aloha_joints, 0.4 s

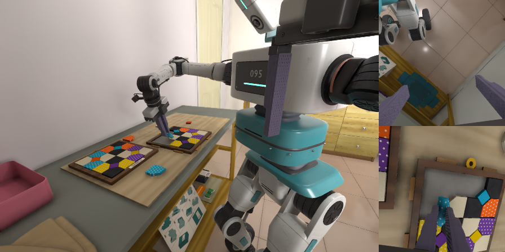R joints 104 58 -111 110 -82 100 100, 359 -339 873, -28 -23 -93, -71 -60 36, 14. L joints 123 67 -84 118 120 -114 58, 322 300 1081, 0 0 -100, 0 100 0, 128. Torso joints 307. Base. Camera 534 411 1180, -35 -87 -34, -92 38 -4
[2.143, 1.176, -1.473, 2.064, 2.097, -1.995, 1.017, 1.00, 1.820, 1.010, -1.936, 1.921, -1.433, 1.747, 1.749, 0.11, 0.307, 0.000, 0.000, 0.000]

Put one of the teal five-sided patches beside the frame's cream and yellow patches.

[2.143, 1.176, -1.473, 2.063, 2.097, -1.995, 1.017, 1.00, 1.780, 1.004, -1.946, 1.919, -1.462, 1.706, 1.760, 0.10, 0.307, 0.000, 0.000, 0.000]
